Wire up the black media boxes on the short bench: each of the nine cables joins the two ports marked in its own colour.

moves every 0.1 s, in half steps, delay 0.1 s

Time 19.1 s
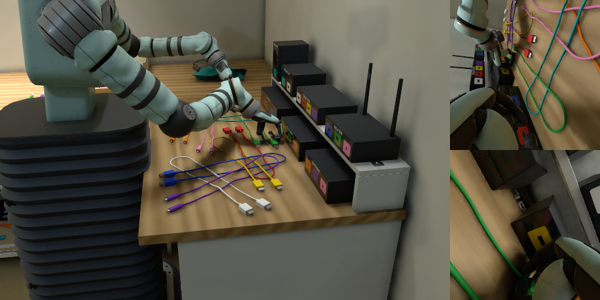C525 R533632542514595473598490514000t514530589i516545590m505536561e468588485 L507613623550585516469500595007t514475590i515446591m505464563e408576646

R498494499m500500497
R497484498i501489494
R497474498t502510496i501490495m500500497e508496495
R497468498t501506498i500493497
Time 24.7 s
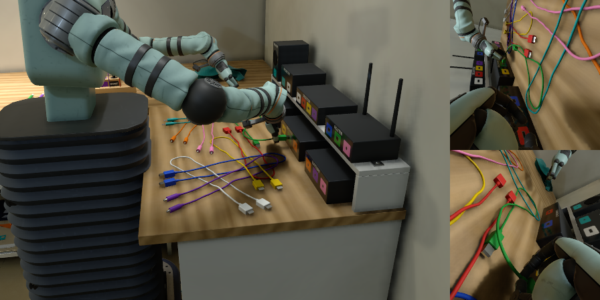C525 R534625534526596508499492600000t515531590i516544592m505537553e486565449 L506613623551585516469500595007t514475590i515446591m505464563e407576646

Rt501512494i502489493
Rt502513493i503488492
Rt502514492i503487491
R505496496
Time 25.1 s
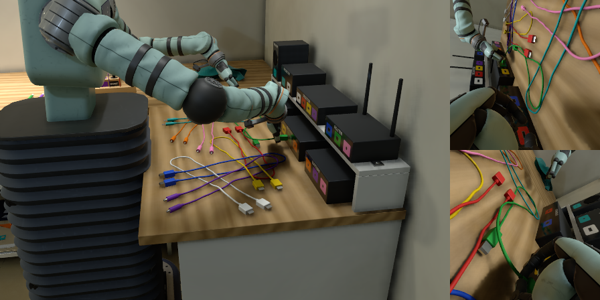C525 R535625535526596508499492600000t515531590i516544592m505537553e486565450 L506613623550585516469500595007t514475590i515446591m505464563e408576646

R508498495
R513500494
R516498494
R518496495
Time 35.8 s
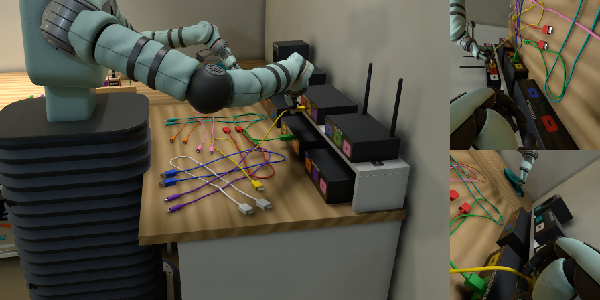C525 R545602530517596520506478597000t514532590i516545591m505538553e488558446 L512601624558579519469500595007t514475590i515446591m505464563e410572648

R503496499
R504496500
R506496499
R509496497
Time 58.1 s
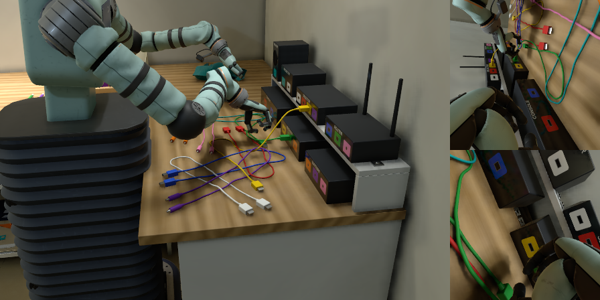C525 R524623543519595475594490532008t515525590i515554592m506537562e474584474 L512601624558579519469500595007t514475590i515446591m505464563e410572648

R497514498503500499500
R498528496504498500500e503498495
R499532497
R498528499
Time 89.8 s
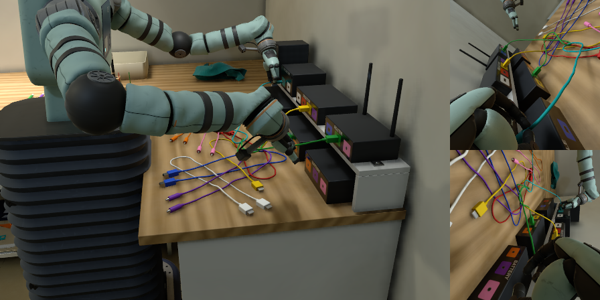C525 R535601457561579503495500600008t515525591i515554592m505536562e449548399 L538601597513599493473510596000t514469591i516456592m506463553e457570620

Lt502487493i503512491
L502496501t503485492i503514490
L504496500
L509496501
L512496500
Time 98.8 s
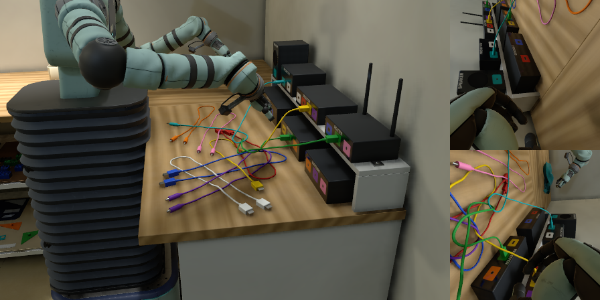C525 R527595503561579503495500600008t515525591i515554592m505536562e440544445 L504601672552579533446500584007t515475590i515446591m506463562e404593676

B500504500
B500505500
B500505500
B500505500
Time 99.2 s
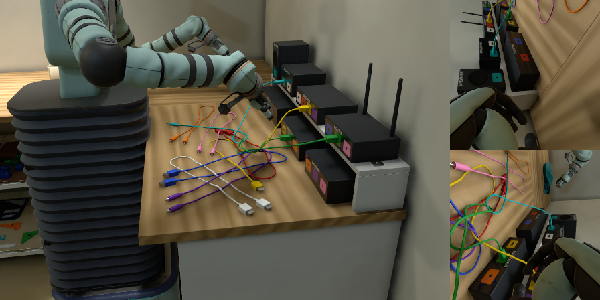C525 R526595505561579503495500600008t515525591i515554592m505536562e440544447 L504601674552579533446500584007t515475590i515446591m506463562e404593678

B500505500
B500505500
B500505500
B500505500
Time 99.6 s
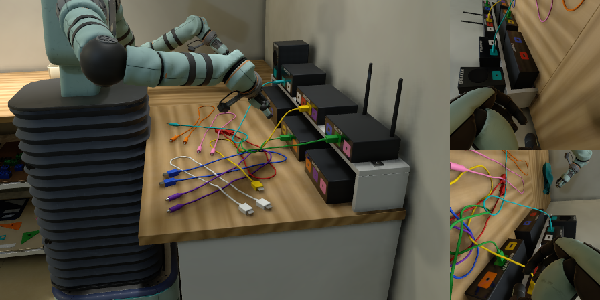C525 R526595508561579503495500600008t515525591i515554592m505536562e440544449 L503601676552579533446500584007t515475590i515446591m506463562e403593680

B500505500
B500505500
B500506500
B500506500
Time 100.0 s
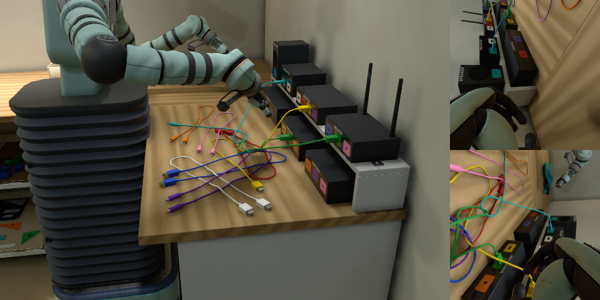C525 R526595510561579503495500600008t515525591i515554592m505536562e439544452 L503601678552579533446500584007t515475590i515446591m506463562e403593682

B500505500
B500505500
B500505499
B500505499
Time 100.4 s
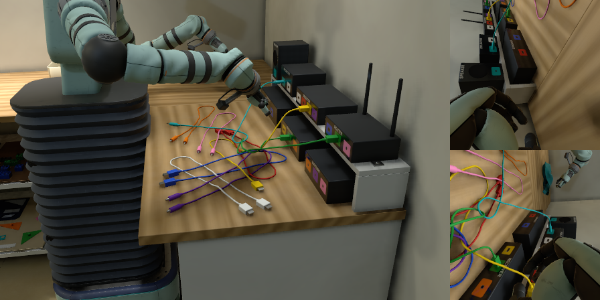C525 R525595512561579503495500600008t515525591i515554592m505536562e439544454 L503601681552579533446500584007t515475590i515446591m506463562e403593685

B500505500
B499504500
B499504500
B500504500
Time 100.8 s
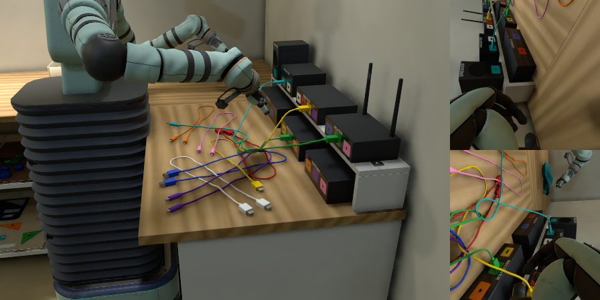C525 R525595514561579503496500600008t515525591i515554592m505536562e438544456 L502601683552579533446500584007t515475590i515446591m506463562e402593687

B500504500
B500504500
B500503500
B500503500
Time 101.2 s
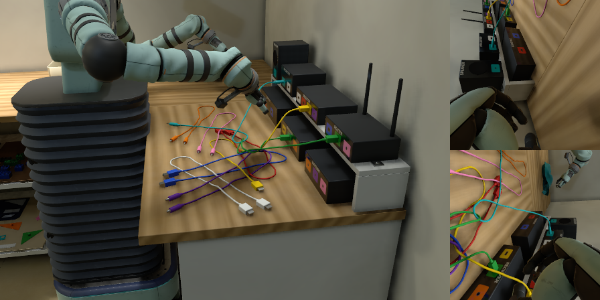C525 R525595516561579503495500600008t515525591i515554592m505536562e438544458 L502601684552579533446500584007t515475590i515446591m506463562e402593689

B500503500
B500502500
B500502500
hold
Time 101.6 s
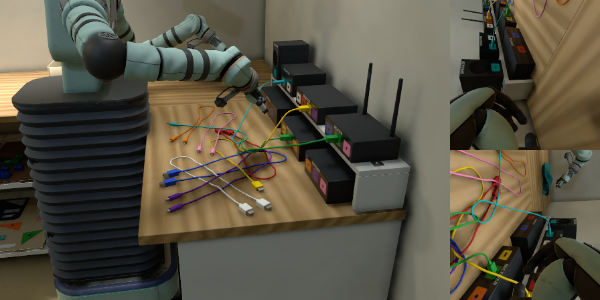C525 R524595517561579503495500600008t515525591i515554592m505536562e438544459 L502601685552579533446500584007t515475590i515446591m506463562e402593690

B500501500
hold
B500501500
hold
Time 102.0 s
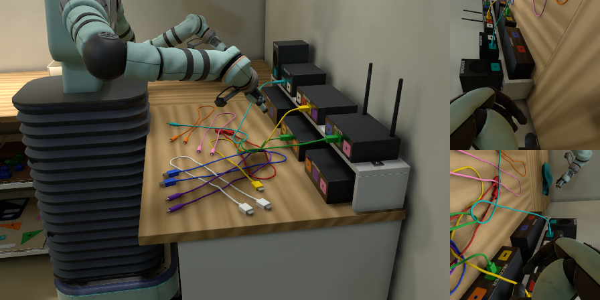C525 R524595517561579503495500600008t515525591i515554592m505536562e438544459 L502601686552579533446500584007t515475590i515446591m506463562e402593690

hold
hold
hold
R475502524501472503500
R450506549500444507500
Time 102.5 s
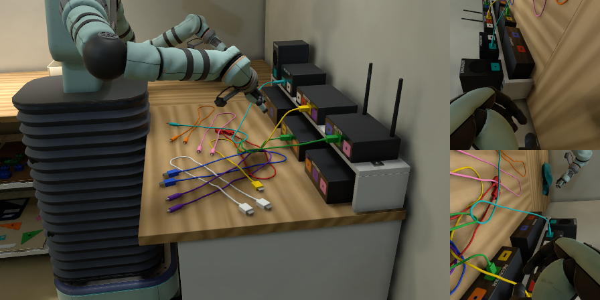C525 R524595517561579503495500600008t515525591i515554592m505536562e438544460 L502601686552579533446500584007t515475590i515446591m506463562e402593691

R443506556501434510500
R444506557501432510500
R443508559499432509500
R442508558496432509500
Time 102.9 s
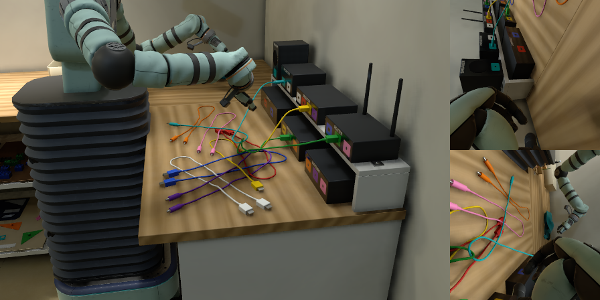C525 R513597529549582529452498588008t515525591i515554592m505536562e442551463 L502601686552579533446500584007t515475590i515446591m506463562e402593690

R442506558495432508500
R442506558495432508500
R443508559495432508500
R444508557493432507500
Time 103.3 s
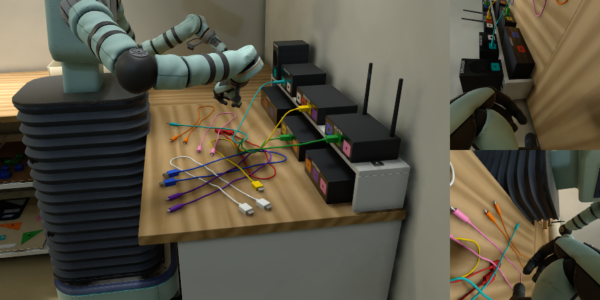C525 R499600542525586545415497553008t515525591i515554592m505536562e452554470 L502601686552579533446500584007t515475590i515446591m506463562e402593690

R443508556491432506500
R443506556491432503500
R443506556491432503500
R443508556491434503500
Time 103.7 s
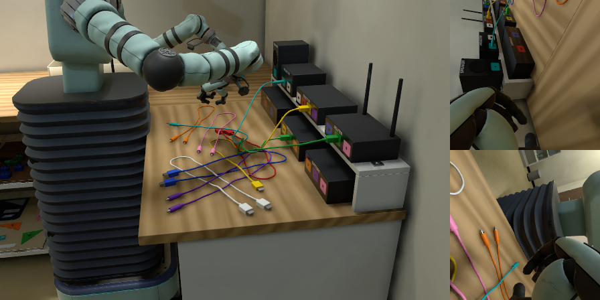C525 R486602554497589545400495504008t515525591i515554592m505536562e464557482 L502601686552579533446500584007t515475590i515446591m506463562e402593690

R445508555490434501500
R445506555491434499500
R444506554491434499500
R444510554492434497500
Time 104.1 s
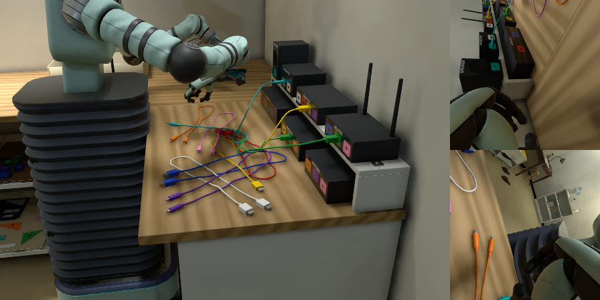C525 R473605566476592531411492455008t515525591i515554592m505536562e475557500 L502601686552579533446500584007t515475590i515446591m506463562e402593690

R443514556493434496500
R445522553493436496500e526488612
R457544541493450496500e509504596
R467562529497464498500e492526571
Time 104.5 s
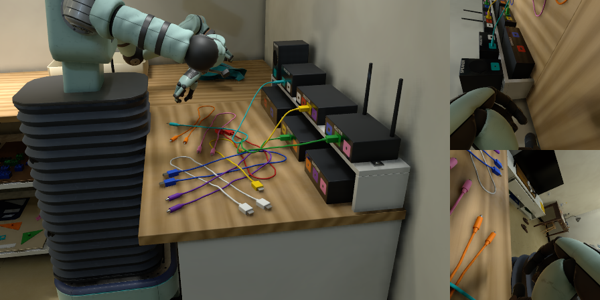C525 R460609577468594511444490418008t515525591i515554592m505536562e482556523 L502601686552579533446500584007t515475590i515446591m506463562e402593690

R482560513499480497500e488530540
R494548501e489526514
R499526497
hold
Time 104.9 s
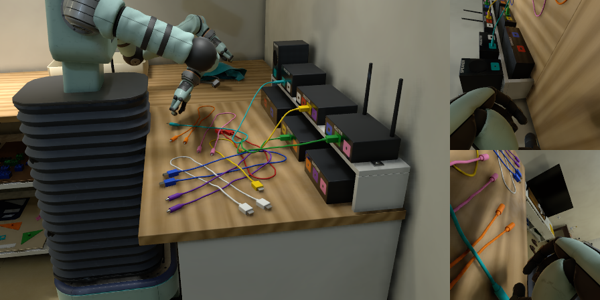C525 R456622581468595503459489409008t515525591i515554592m505536562e480561534 L502601686552579533446500584007t515475590i515446591m506463562e402593691

hold
hold
hold
hold
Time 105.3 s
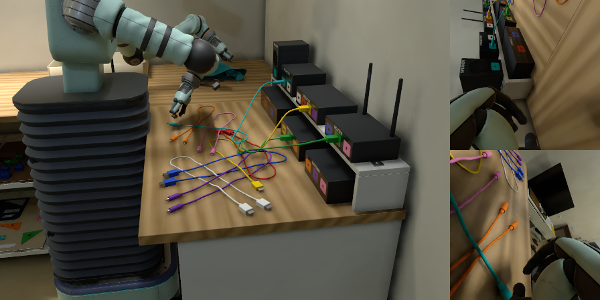C525 R456623581468595503459489410008t515525591i515554592m505536562e480562534 L502601686552579533446500584007t515475590i515446591m506463562e402593691

R499498497
hold
R499498497
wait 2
R497514498499498497500
R497530498497496493500
R497532498497498493500
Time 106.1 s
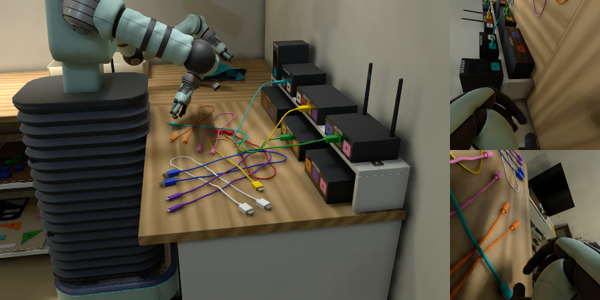C525 R456625581469595503459489409008t515525591i515554592m505536562e479563534 L502601686552579533446500584007t515475590i515446591m506463562e402593691

R496528500499500494500
R497522498
R499514497
R498506499
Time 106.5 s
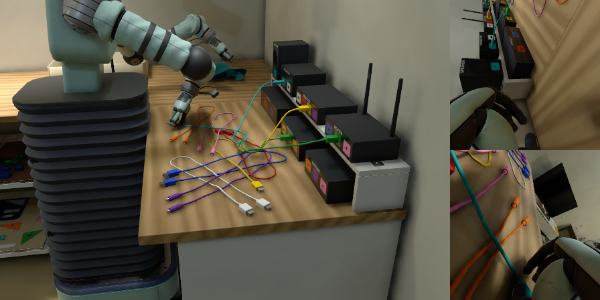C525 R456631581472596501459489409008t515525591i515554592m505536562e477567535 L502601686552579533446500584007t515475590i515446591m506463562e402593691

Rt501499501
hold
R498502496t501498502
Rt500500502i500497500
Rt501503501i501495500
Ri501495500
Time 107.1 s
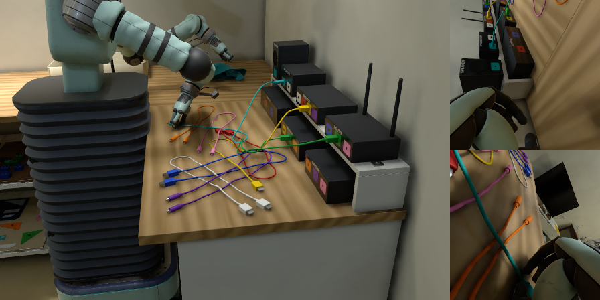C525 R456632581473596502459490409006t514526589i515554592m505536562e476568535 L502601686552579533446500584007t515475590i515446591m506463562e402593691

Ri501495500
Ri500495500
Ri500495500
Rt500502501i500496500
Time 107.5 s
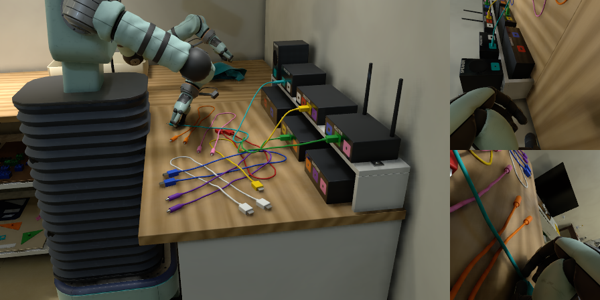C525 R456632581473596502459490409001t514529589i516548591m505536562e476568535 L502601686552579533446500584007t515475590i515446591m506463562e402593691

Rt500503501i500496500
Rt501501500i501498499
Rt501506497i501493496m500500498
Rt502511494i502488493m500500497
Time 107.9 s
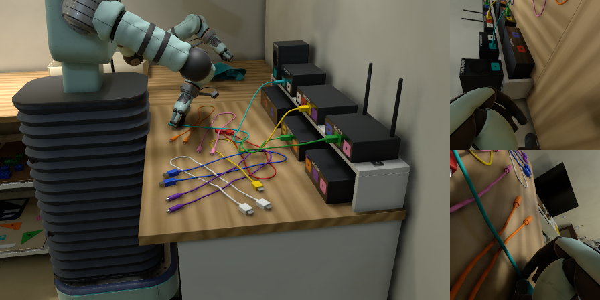C525 R456632581473596501459490409000t514530590i516546591m505536562e476568535 L502601686552579533446500584007t515475590i515446591m506463562e402593691

Rt502512494i502488493
Rm500500497
R498496499
R498492499m500500497
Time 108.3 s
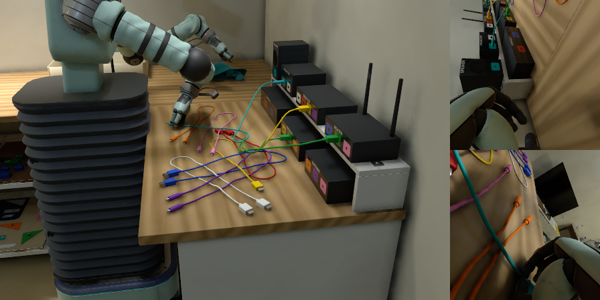C525 R456632581473596501459490409000t514531589i517544590m505536559e476568535 L502601686552579533446500584007t515475590i515446591m506463562e402593691

R498484499t502510495i501490494
R499474497t501507498i500493497m500500497
R499468497t501505498i500495497
R498468499i501494497m500500498
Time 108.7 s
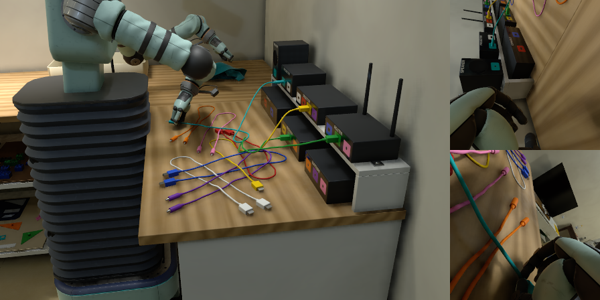C525 R456629581473596501459490409000t514531589i516544591m505536556e478566535 L502601686552579533446500584007t515475590i515446591m506463562e402593691

R498478499t501506498m500501498
hold
hold
hold
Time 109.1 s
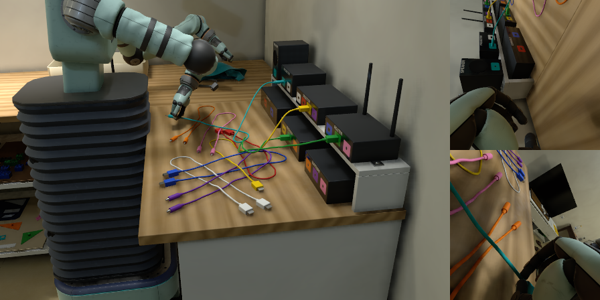C525 R456625581473596501459490409000t514531590i516544592m505537553e479562535 L502601686552579533446500584007t515475590i515446591m506463562e402593691

R505464503500506500500
R513434513500516500500
R531438529498538499500t501507497i501493496
R546454546498558499500t502509496i502492495
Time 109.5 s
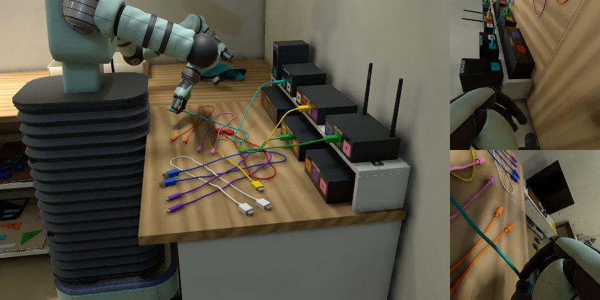C525 R458618582473596503454490412000t514531590i516544592m505537553e482557535 L502601686552579533446500584007t515475590i515446591m506463562e402593691

R554466553500566500500t502507497i502493496
R556476553500568500500t502508496i502492495
R556478553498570499500t502510495i502490494
R554478553499570497500t502511494i500489493
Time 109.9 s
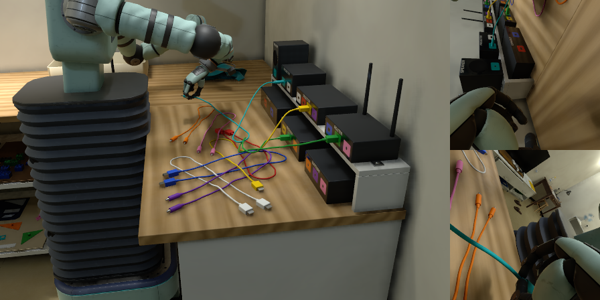C525 R469610594477596514419489442000t514531590i518544592m505537553e483552536 L502601686552579533446500584007t515475590i515446591m506463562e402593691

R554478553499568497500t503512493i503488492
R555478555498568499500t503514492i503487491
R555478555498570499500
R556478553499570497500
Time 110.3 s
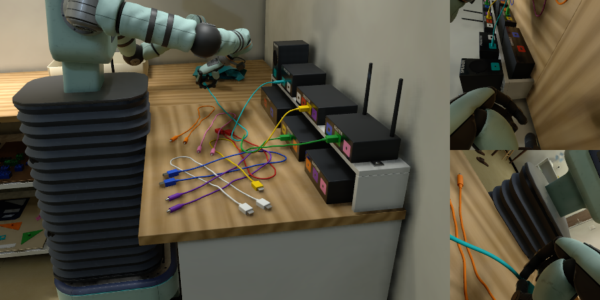C525 R482606607487597521401489491000t514531590i516544592m505537553e483552538 L502601686552579533446500584007t515475590i515446591m506463562e402593691

R556478553501568498500
R556478553500568500500
R556478553498570499500
R555480552498570499500
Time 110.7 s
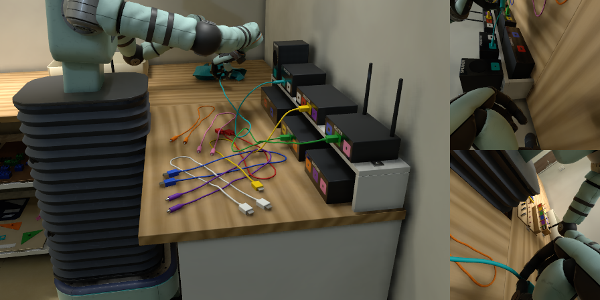C525 R495601620499597523410489542000t514531590i516544592m505537553e483550540 L502601686552579533446500584007t515475590i515446591m506463562e402593691

R557480548501570498500
R558482542501570498500e503478509
R560490524500568500500e505476503
R563500502500568500500e506480490
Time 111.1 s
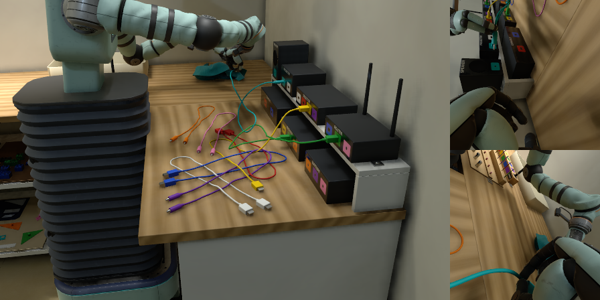C525 R508598631510598519443490582000t514531590i516544592m505537553e484547542 L502601686552579533446500584007t515475590i515446591m506463562e402593691

R567510477501564498500e506484475
R570516462502556497500
R561514468499536497500
R547510485498518499500
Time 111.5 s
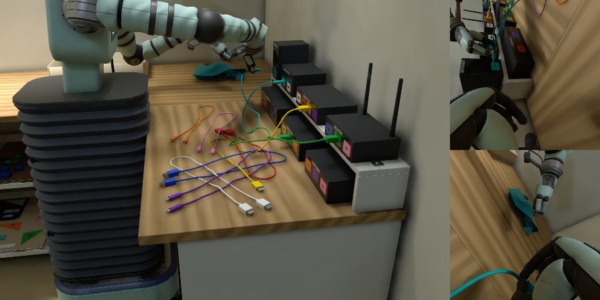C525 R524600628517598513487489599000t514531590i516544592m505537553e485543539 L502601686552579533446500584007t515475590i515446591m506463562e402593690

R524504496
R506500499
Rt503512493i503488492
R496496495501500498500t502508496i502492495m500501499
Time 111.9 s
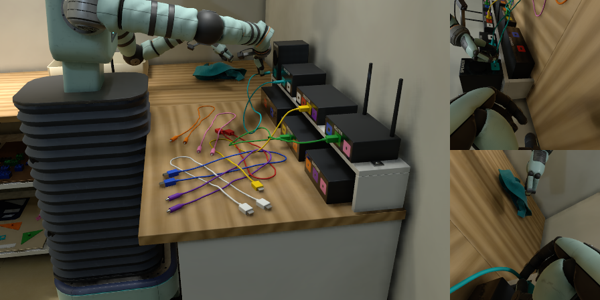C525 R531601627518598511495490599000t514531590i516544592m505537553e485544541 L502601686552579533446500584007t515475590i515446591m506463562e402593690

Rt502506497i502493496
R497496498
hold
Ri497494496
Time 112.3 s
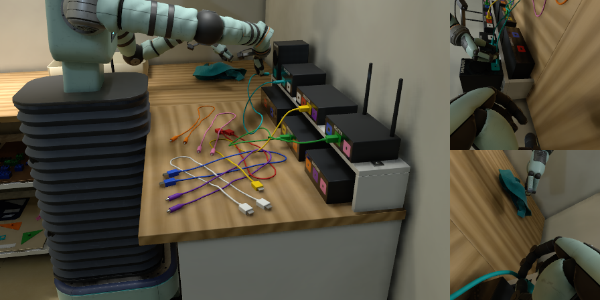C525 R530601627519598511495490599000t514531590i520543592m505538552e485544541 L502601686552579533446500584007t515475590i515446591m506463562e402593690

hold
R497496498
hold
R497496498
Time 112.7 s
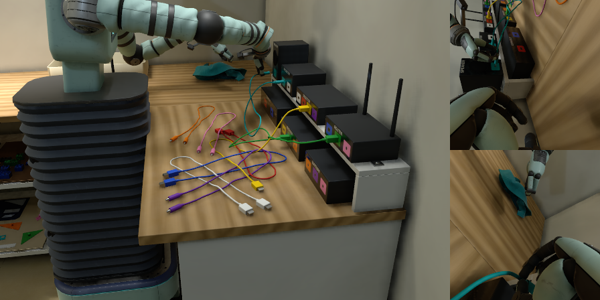C525 R530601627519598511495490599000t513531590i516544592m505538552e485544541 L502601686552579533446500584007t515475590i515446591m506463562e402593690

hold
hold
R497496498501506503500
R497496498501510506500
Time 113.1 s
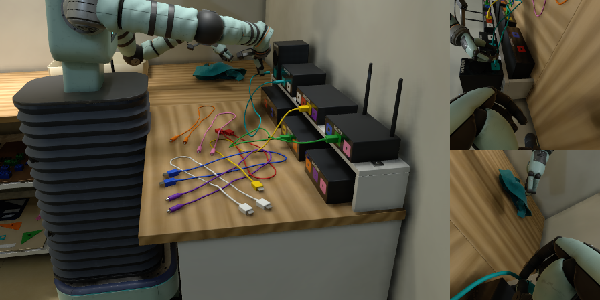C525 R530601627519598511495490599000t513531590i516544592m505538552e485544541 L502601686552579533446500584007t515475590i515446591m506463562e402593690

R498496496500512507500
R498496496500514507500
R499494497500512504500
R497496498501508503500
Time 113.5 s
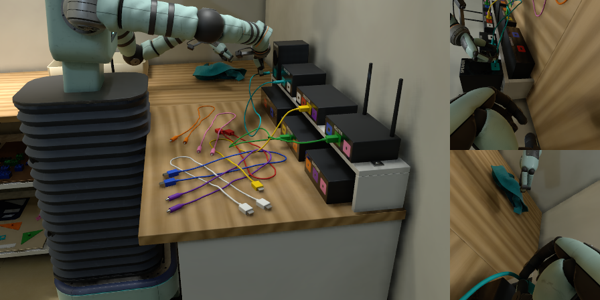C525 R530601627515598510504490599000t513531590i516544592m505538552e485542540 L502601686552579533446500584007t515475590i515446591m506463562e402593690

R497496498501504503500
hold
hold
hold
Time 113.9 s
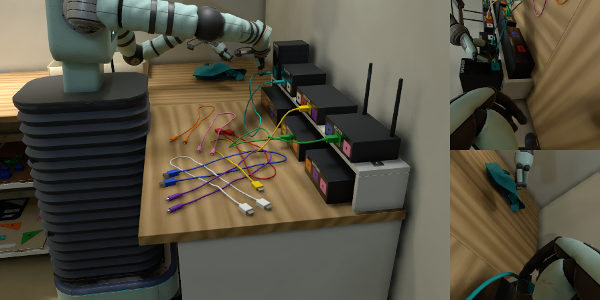C525 R530601627513599509508490599000t513531590i516544592m505538552e485542540 L502601686552579533446500584007t515475590i515446591m506463562e402593690

R499498497
R501498498
R501498498
R501496498
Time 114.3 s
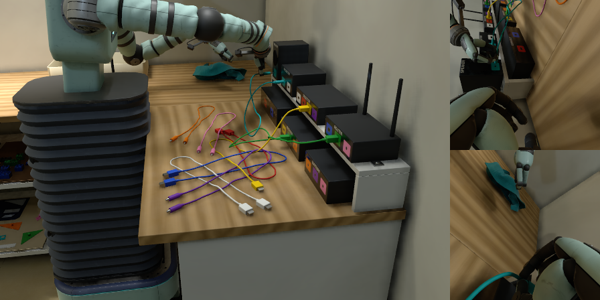C525 R531601627514599509508490599000t513531590i516544592m505538552e485542541 L502601686552579533446500584007t515475590i515446591m506463562e402593690

R504496498
R506496499
R506496499
R507496500
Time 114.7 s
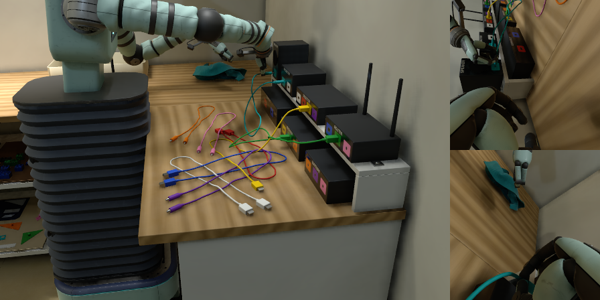C525 R532601627513599509508490599000t513531590i516544592m505538552e485543542 L502601686552579533446500584007t515475590i515446591m506463562e402593690

R509496501
R509496501t502507497m500500501
R508496498t502509496i502491494
R504496498t502510495i502490493
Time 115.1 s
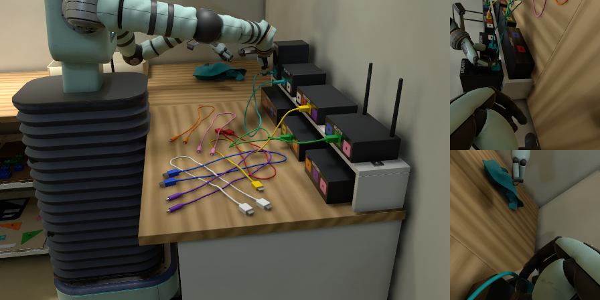C525 R534601628513599509508490599000t514531590i516544592m505538552e484544544 L502601686552579533446500584007t515475590i515446591m506463562e402593690

Rt502512494i503489492
Rt502513493i503488491
Rt502514492i503487490
R506494494
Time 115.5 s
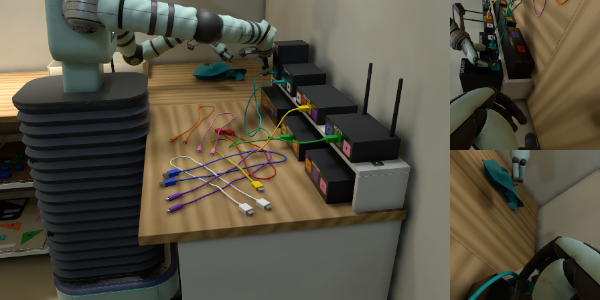C525 R534601628513599509508490599000t514531590i516544592m505538553e484544545 L502601686552579533446500584007t515475590i515446591m506463562e402593690

R510494495
R515494495t502514493
R518496495
R515496495
